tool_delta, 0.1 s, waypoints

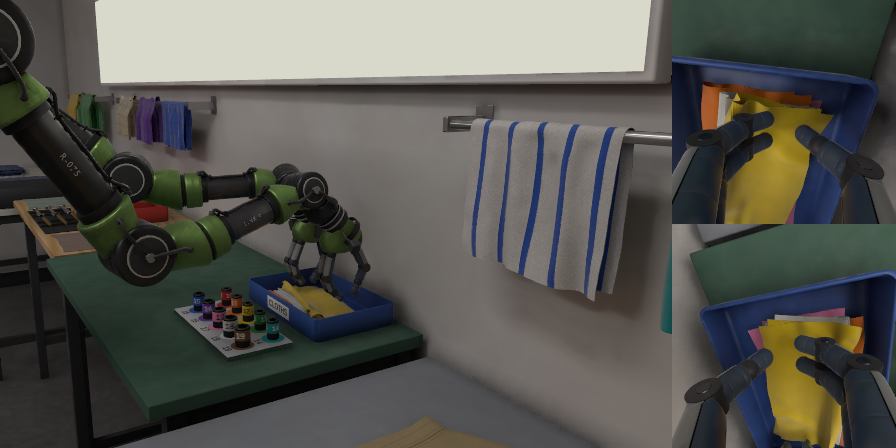R 22 409 1242, 9 99 5, -89 11 -44, 20, tips 0 -19 146, 12 18 147, -12 18 147. L -68 438 1428, -9 99 -5, 84 11 54, 20, tips 0 19 146, 12 -18 147, -12 -18 147. Base. Camera 487, 0 21 98, 100 0 0

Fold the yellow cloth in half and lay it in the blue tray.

R500501500500500500501t500500500i500499500m500500499 L500499501501500500499t500500500i500500501m500500500 B500500500
